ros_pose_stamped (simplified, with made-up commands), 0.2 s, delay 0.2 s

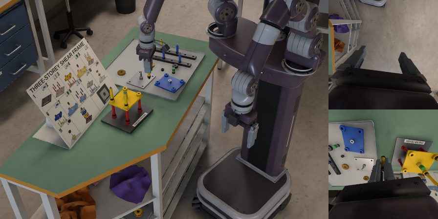R 327 -369 959, -1 -1 -100, 87 49 -1, 11. L 462 213 1035, 0 0 -100, 0 100 0, 94. Base. Camera 1354 778 2031, -53 -55 -65, -70 71 -2
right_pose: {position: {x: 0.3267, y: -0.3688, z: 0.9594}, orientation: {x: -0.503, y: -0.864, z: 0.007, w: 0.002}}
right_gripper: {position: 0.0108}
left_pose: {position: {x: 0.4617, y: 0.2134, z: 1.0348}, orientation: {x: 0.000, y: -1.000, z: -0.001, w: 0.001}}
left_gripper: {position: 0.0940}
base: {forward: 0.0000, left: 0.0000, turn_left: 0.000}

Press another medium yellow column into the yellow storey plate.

right_pose: {position: {x: 0.4095, y: -0.3397, z: 0.9655}, orientation: {x: -0.504, y: -0.864, z: -0.002, w: 0.000}}
right_gripper: {position: 0.0000}
left_pose: {position: {x: 0.4615, y: 0.2133, z: 1.0348}, orientation: {x: 0.000, y: -1.000, z: 0.000, w: 0.001}}
